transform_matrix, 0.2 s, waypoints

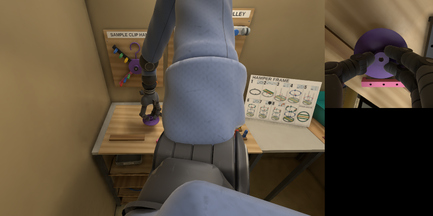R 401 -729 934, 2 1 -100, -49 -87 -2, 15, tips 0 -18 176, 15 18 178, -15 20 178. Base. Head -70 37. Camera 97 -105 1550, 27 -74 -62, -94 -34 1
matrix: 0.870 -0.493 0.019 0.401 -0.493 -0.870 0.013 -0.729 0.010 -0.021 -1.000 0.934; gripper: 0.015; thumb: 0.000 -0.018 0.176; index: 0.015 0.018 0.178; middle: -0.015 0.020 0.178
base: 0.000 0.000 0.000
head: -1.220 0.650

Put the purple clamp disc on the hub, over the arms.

matrix: 0.852 -0.523 0.013 0.345 -0.523 -0.852 0.002 -0.753 0.010 -0.009 -1.000 0.933; gripper: 0.000; thumb: 0.000 -0.007 0.172; index: 0.015 0.011 0.175; middle: -0.015 0.012 0.175
head: -1.218 0.650
